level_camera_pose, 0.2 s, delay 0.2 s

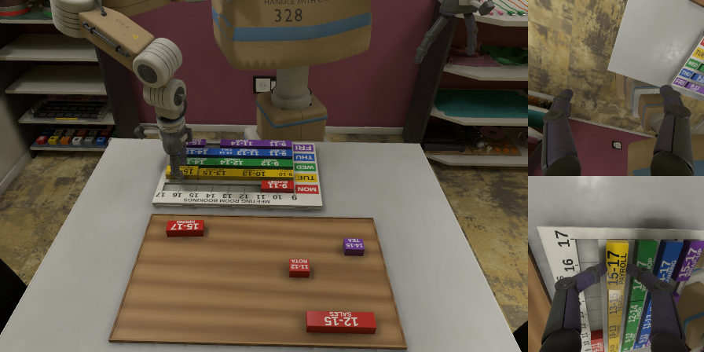R -203 620 793, 0 99 17, 3 -17 99, 24, tips 0 -20 146, 0 21 146. L 429 369 920, 0 100 0, -94 0 -33, 126, tips 0 75 146, 0 -74 147. Base. Camera 661, 0 63 78, 100 0 0
R449655448500599517503483599024t500500500i500500500 L607592480500600500406500467126t500500500i500500500 B500500500

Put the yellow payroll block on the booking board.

R449656449500599517503483599010t500515494i500479492
